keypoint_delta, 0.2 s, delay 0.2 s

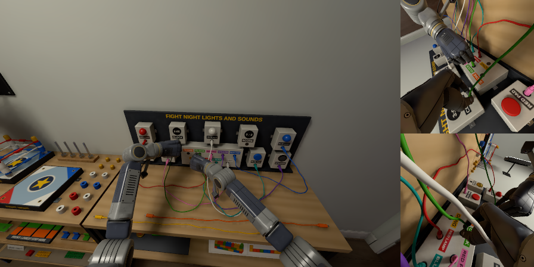R -6 520 566, 7 33 94, -100 0 8, 0, tips 16 37 124, 17 54 125, 7 44 65, -10 41 58, -21 41 53. L -124 440 575, 2 33 94, -98 -18 8, 0, tips 15 -36 125, 16 -54 125, 7 -44 65, -11 -42 58, -22 -41 53. Base. Camera 627, 0 53 84, 100 0 0

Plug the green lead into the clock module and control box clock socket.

R506502517504498500504498501t500506498i501494498m500501499r500500500l501500500 L499502516498495502499495502t500491497i501507498m500500500r501500501l500500500 B500500500
